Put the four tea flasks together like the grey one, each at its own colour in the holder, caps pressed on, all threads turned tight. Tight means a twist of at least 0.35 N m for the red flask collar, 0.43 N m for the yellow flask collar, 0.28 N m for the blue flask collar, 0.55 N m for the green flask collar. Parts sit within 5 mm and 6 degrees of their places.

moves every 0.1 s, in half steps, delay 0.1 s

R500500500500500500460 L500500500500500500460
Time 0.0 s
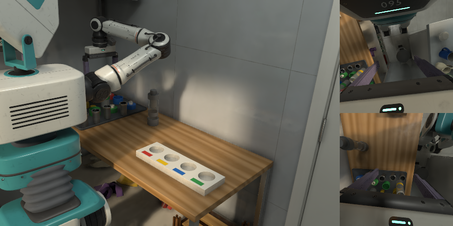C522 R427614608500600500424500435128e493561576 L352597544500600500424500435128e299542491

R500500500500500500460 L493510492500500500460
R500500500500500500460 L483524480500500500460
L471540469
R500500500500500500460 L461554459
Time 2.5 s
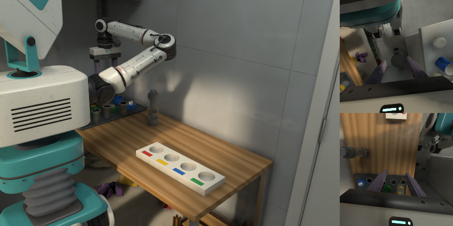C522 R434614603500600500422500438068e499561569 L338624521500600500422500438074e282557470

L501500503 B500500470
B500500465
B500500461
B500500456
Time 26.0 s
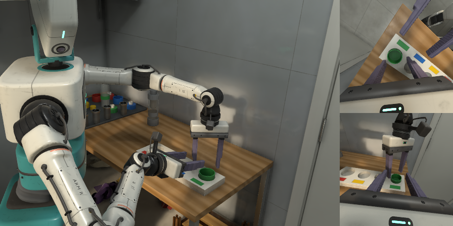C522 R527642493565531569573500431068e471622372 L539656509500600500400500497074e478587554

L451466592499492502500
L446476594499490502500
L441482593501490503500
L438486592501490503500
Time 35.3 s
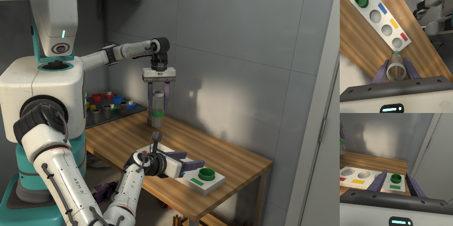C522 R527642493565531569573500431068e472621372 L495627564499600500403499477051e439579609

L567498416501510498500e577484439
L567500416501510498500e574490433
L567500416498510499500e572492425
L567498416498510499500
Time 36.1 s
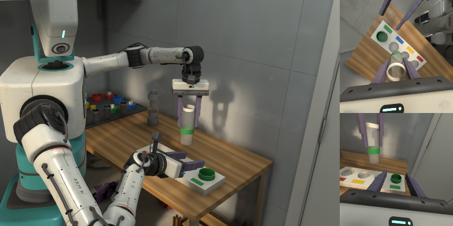C522 R527642493565531569573500431068e472621372 L524627526499600500400499492051e471574576

L564512423501508498500
L554520431501506498500
L540532451499504497500
L527542471
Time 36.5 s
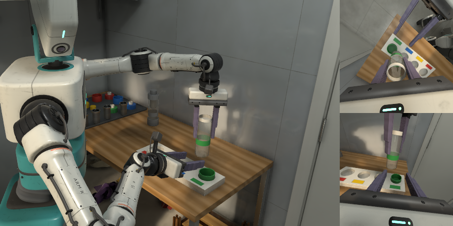C522 R527642493565531569573500431068e472621372 L537629509499600500400499498051e478573552

L515538488
L507528495
L503514499
L500504500
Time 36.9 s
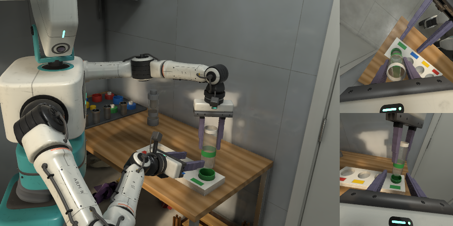C522 R527642493565531569573500431068e472621372 L541637505500600500400500498051e479577546

hold
hold
hold
L500512500
L498524499
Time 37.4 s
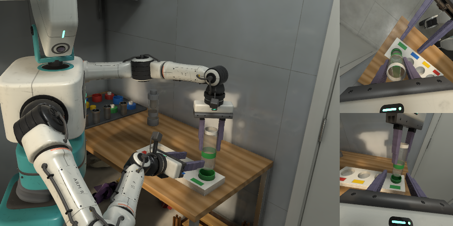C522 R527642493565531569573500431068e472621372 L541638505500600500400500498051e479578546

L498526499
L500522500
L500522500
L500526500
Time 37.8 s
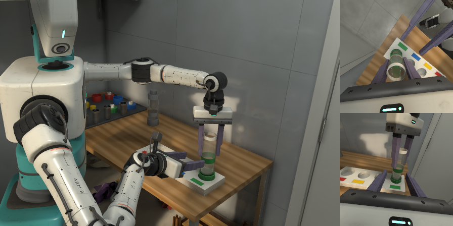C522 R527642493565531569573500431068e472621372 L541644505500600500400500498051e479580547

L500528500
L502540501
L502534501501502498500
L500516500
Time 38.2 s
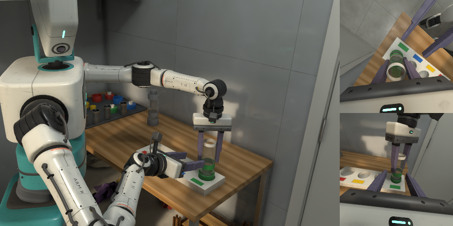C522 R527642493565531569573500431068e472621372 L541650505500600500400500498051e479583547

L500506500
hold
hold
L500502500500500500515
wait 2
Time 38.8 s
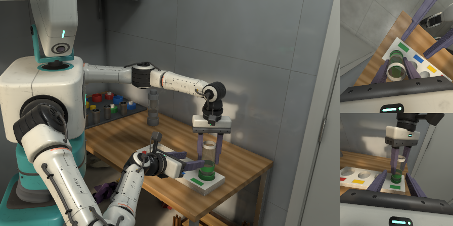C522 R527642493565531569573500431068e472621372 L541651505500600500400500499051e479585547

hold
hold
L500500500
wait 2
L500484518500496500500
L496470541500492500500
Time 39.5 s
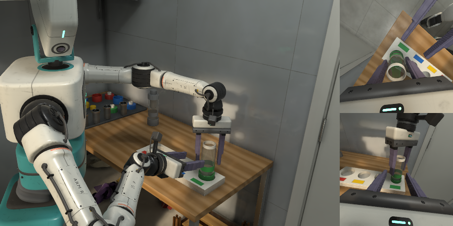C522 R527642493565531569573500431068e472621372 L541652505500600500400500499066e479585547

L487470568497486501500
L477478585496480500500
L467486596496474500500
L457492597496474500500
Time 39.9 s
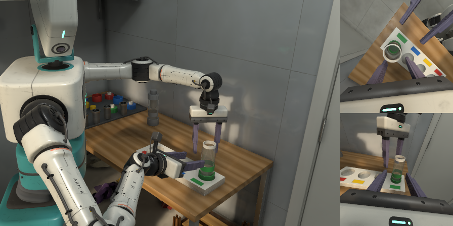C522 R527642493565531569573500431068e472621372 L539646518501600498401500489066e477582562

L449496595496474500500
L445496591496472500500
L440498588496470500500
L438500587496470500503
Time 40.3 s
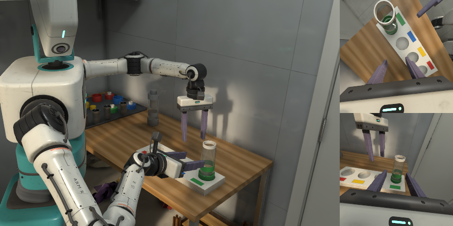C522 R527642493565531569573500431068e472621372 L528645539503600495405501468066e465583586

L437500584496470500500
L434500583496470500500
L432500582496470500500
L430500581496468500500
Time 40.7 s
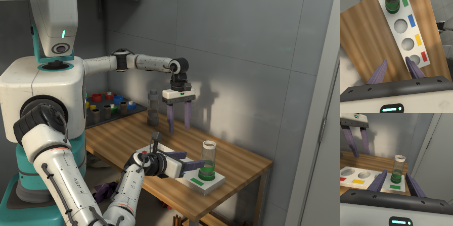C522 R527642493565531569573500431068e472621372 L514645558506600493415501447069e448584604

L430500581496468500500
L428500580496468498500
L429500578496466498500
L428500577498466499503
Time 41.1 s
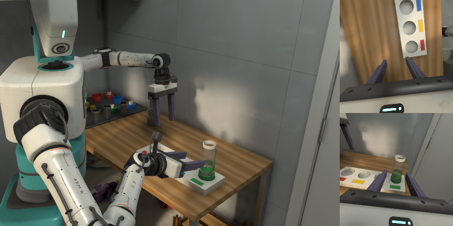C522 R527642493565531569573500431068e472621372 L499644575510599491430500428069e426585615

L427500579499468497500
L428500580497468496500
L428500580497466496500
L428500580497466496500
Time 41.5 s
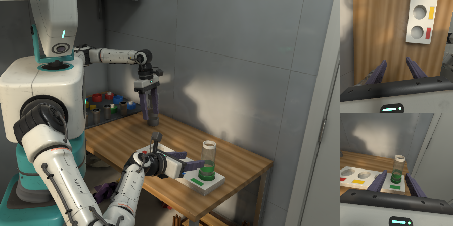C522 R527642493565531569573500431068e472621372 L483644593515599492451500413072e401584619

L430498581497466496500
L430498581497466496500
L431498583500466496500e416496476
L432500586500468496503e426502472
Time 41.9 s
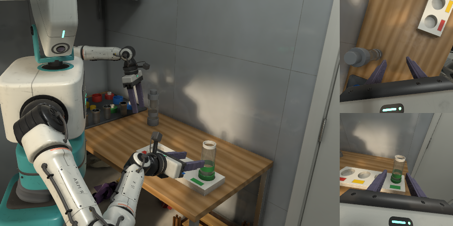C522 R527642493565531569573500431068e472621372 L468644610520598494475499403072e379582616

L436500586500468496500
L435500588500466496500
L437498589502468496500
L441498591502468496500e466500480
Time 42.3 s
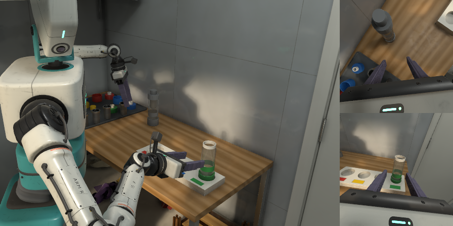C522 R527642493565531569573500431068e472621372 L453644629525597500500500400075e364581609

L443498594502468496500e474502484
L447500596502468496500e483502489
L450500598502470496500e495502497
L456500601502470496500e504504502
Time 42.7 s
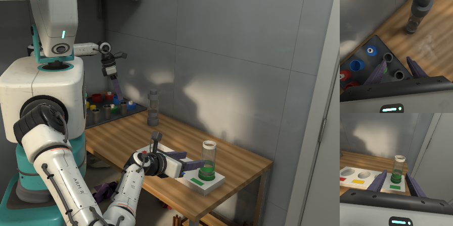C522 R527642493565531569573500431068e472622372 L441644650527596506524500403075e359581606

L462502602503472495500e515502510
L467506605504472497500e526504516
L477508608504472497500e541504524
L484512607504474497500
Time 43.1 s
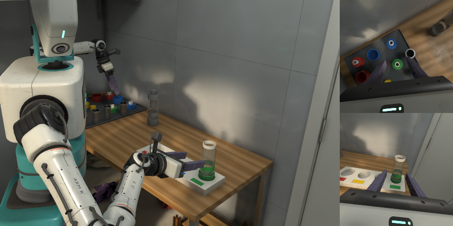C522 R527642493565531569573500431068e472621372 L432644672528595513544499410075e362582608

L491518602505476498500
L501524591505480498500
L506532571503486499500
L508538549503492499500
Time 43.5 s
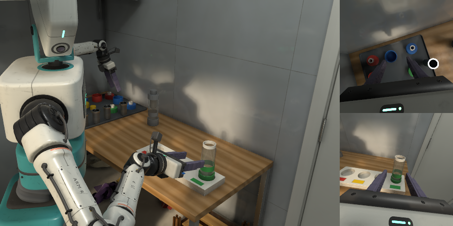C522 R527642493565531569573500431068e472621372 L429648694527594519560499420075e376583615

L508536527
L505528512
L503516504
L502504501
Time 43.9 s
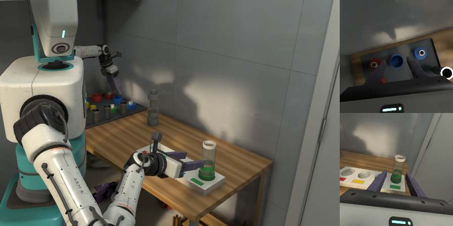C522 R527642493565531569573500431068e472621372 L430655701527594521562500422075e385584617

hold
hold
hold
L500516500
L501532498
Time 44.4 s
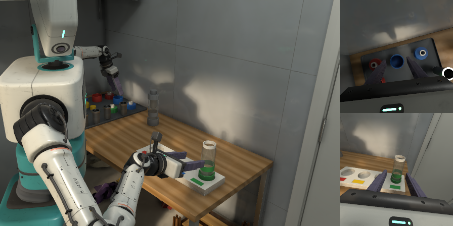C522 R527642493565531569573500431068e472621372 L430656701527594521562500422075e385584617

L501536498
L500534500
L500526500
L500518500
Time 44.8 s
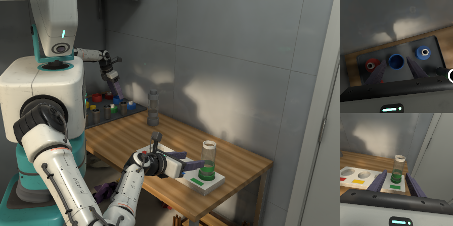C522 R527642493565531569573500431068e472621372 L431663701527594521562500422075e387585618

hold
L500502500
hold
L500500500500500500472
hold
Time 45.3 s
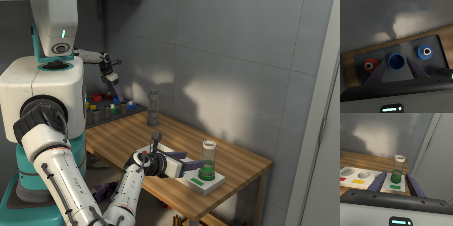C522 R527642493565531569573500431068e472621372 L431665701527594521562500422075e387585618

hold
hold
hold
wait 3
L505478491
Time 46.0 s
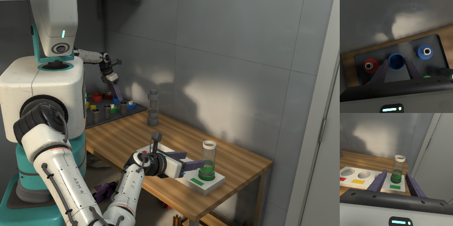C522 R527642493565531569573500431068e472621372 L430665701527594521562500422058e387585618

L509452480500502500500
L515438458500504500500
L524434438500506500500
L532438422500508500500e438496481
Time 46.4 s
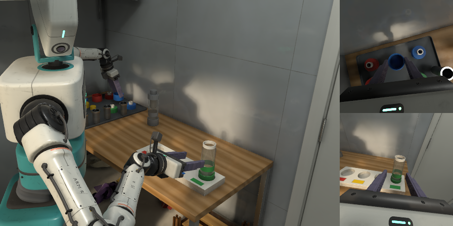C522 R527642493565531569573500431068e472621372 L432657696527594521561500421058e380583616

L538448411498510499500e451502481
L541460406498510499500
L541468402497510501500
L544474399497510501500
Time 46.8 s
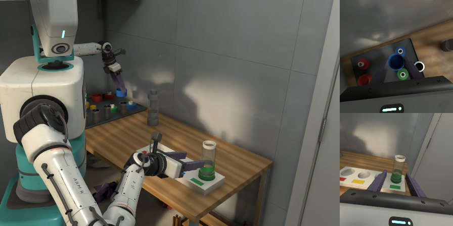C522 R527642493565531569573500431068e472621372 L440645678528594521556501417058e368582611

L545480397496510500500
L544486399496510498500e489502494
L547490398498510499500e496506498
L549492399498512499500
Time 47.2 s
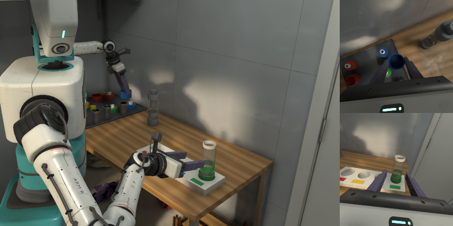C522 R527642493565531569573500431068e472621372 L449640656530594518550501414058e363581609

L549494399497512501500
L547498398497510501500
L549500399498510499500
L551502400498512499500
